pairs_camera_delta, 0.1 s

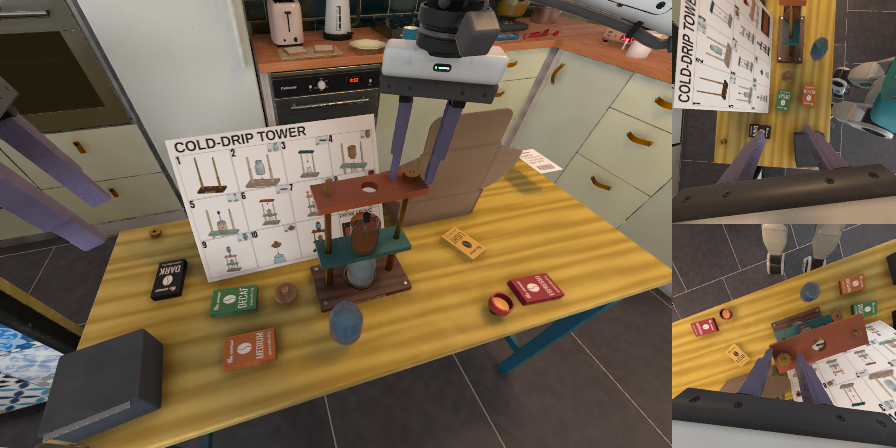R 118 -81 419, -2 69 72, -98 -16 13, 43. L -296 -11 328, 19 61 77, 46 64 -62, 71. Base. Head 8 46. Camera 523, 0 -69 -72

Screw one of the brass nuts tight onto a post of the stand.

R: position x=+0 y=+0 z=+0 rotation rx=+0.0 ry=+0.3 rz=+0.3 grip=-25 | base forward=+0 left=+0 turn_left=+0.0 | head pan=-0.1 tilt=+0.0
